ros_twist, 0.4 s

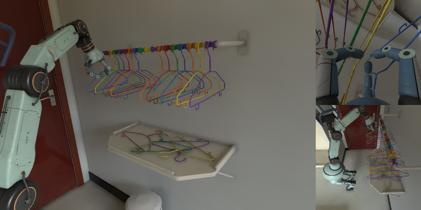R 509 141 390, 50 0 -87, 2 100 1, 22, tips 0 -19 133, 16 9 133, -17 9 132. Base. Camera -129 -708 490, 75 60 -27, 61 -79 -7

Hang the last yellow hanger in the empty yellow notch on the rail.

twist: {linear: {x: -0.060, y: -0.010, z: 0.056}, angular: {x: 0.08, y: 0.02, z: -0.14}}
gripper: {position: 0.022}
thumb: {thumb_x: 0.000, thumb_y: 0.000, thumb_z: 0.000}
index: {index_x: 0.000, index_y: 0.000, index_z: 0.000}
middle: {middle_x: 0.000, middle_y: 0.000, middle_z: 0.000}
cmd_vel: {linear: {x: 0.000, y: 0.000}, angular: {z: 0.000}}
